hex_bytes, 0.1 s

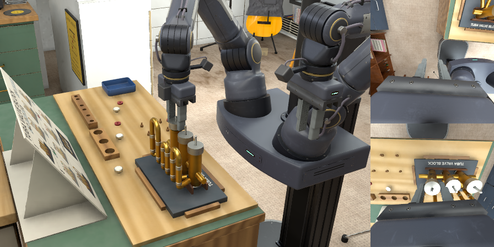R -20 562 1031, 0 100 0, 53 0 -85, 39. L 259 459 813, 0 100 0, -44 0 90, 29. Base. Camera 1583, 0 48 88, 100 -1 0

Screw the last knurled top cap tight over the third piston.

8077FC819800800800B98800800800800800800BC5800800800
